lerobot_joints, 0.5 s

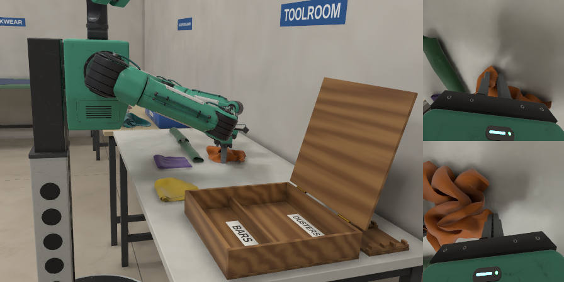R joints 66 1 -86 73 66 -84 -102, 578 114 863, 1 4 -100, -11 -99 -4, 2. L joints 65 37 -77 78 79 -98 -80, 608 271 872, -29 6 -95, 83 -48 -29, 18. Torso joints 703. Base. Camera 31 -1516 1378, 28 93 -24, 96 -28 4
{"right_j1.pos": 66.4, "right_j2.pos": 1.3, "right_j3.pos": -85.7, "right_j4.pos": 72.8, "right_j5.pos": 66.4, "right_j6.pos": -84.3, "right_j7.pos": -102.1, "right_grip.pos": 2, "left_j1.pos": 64.6, "left_j2.pos": 37.3, "left_j3.pos": -77.2, "left_j4.pos": 77.8, "left_j5.pos": 79.2, "left_j6.pos": -98.2, "left_j7.pos": -79.7, "left_grip.pos": 16, "t1.pos": 703.3, "forward.pos": 0.0, "left.pos": 0.0, "turn_left.pos": 0.0}

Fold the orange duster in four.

{"right_j1.pos": 66.2, "right_j2.pos": 1.2, "right_j3.pos": -85.8, "right_j4.pos": 72.6, "right_j5.pos": 66.3, "right_j6.pos": -84.1, "right_j7.pos": -102.3, "right_grip.pos": 3, "left_j1.pos": 64.5, "left_j2.pos": 37.2, "left_j3.pos": -77.1, "left_j4.pos": 77.7, "left_j5.pos": 79.2, "left_j6.pos": -98.1, "left_j7.pos": -79.7, "left_grip.pos": 10, "t1.pos": 703.1, "forward.pos": 0.0, "left.pos": 0.0, "turn_left.pos": 0.0}
